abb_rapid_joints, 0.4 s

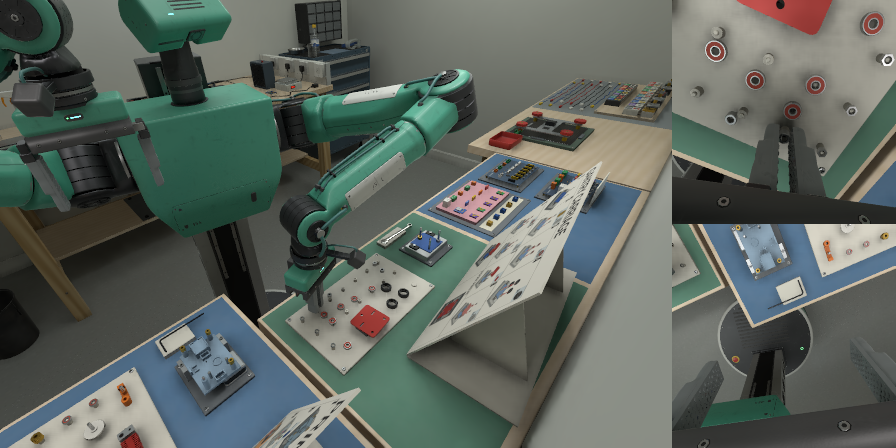R joints 125 46 -79 122 -49 106 -96, 363 -178 341, 0 0 -100, 0 -100 0, 110. L joints 107 28 -113 120 96 -70 118, 456 71 29, 0 -1 -100, 50 -87 0, 9. Torso joints 556. Camera 891 -115 556, -71 40 -58, 52 85 -5
T_ROB_R: MoveAbsJ [125.5,46.4,-79.3,121.5,-48.7,105.8,-96.4], vmax, fine, tool0;
T_ROB_R: g_MoveTo 110.0;
T_ROB_L: MoveAbsJ [106.8,27.7,-112.9,119.6,95.9,-69.6,118.0], vmax, fine, tool0;
T_ROB_L: g_MoveTo 9.3;
Set_torso [555.9];

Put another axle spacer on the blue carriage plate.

T_ROB_R: MoveAbsJ [125.4,46.4,-79.3,121.7,-48.8,105.7,-96.4], vmax, fine, tool0;
T_ROB_L: MoveAbsJ [107.7,27.9,-112.4,119.7,97.1,-70.2,117.6], vmax, fine, tool0;
T_ROB_L: g_MoveTo 0.0;
Set_torso [557.3];
